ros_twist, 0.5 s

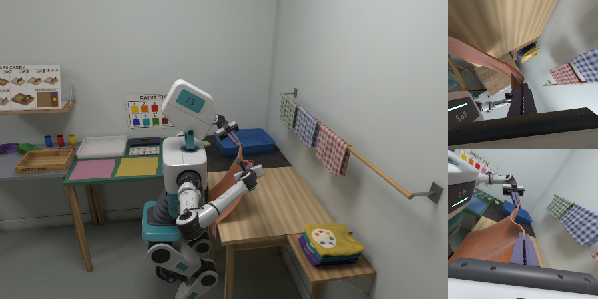R 351 -154 297, 30 92 -26, 89 -18 41, 3. L 352 86 298, 30 -92 -25, 89 18 41, 3. Base. Camera -33 -1416 1024, 18 88 -44, 98 -18 2

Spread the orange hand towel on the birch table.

right_twist: {linear: {x: 0.109, y: 0.006, z: -0.062}, angular: {x: -0.11, y: 0.13, z: -0.13}}
right_gripper: {position: 0.000}
left_twist: {linear: {x: 0.109, y: 0.010, z: -0.063}, angular: {x: 0.11, y: 0.13, z: 0.14}}
left_gripper: {position: 0.005}
cmd_vel: {linear: {x: 0.001, y: 0.000}, angular: {z: 0.000}}
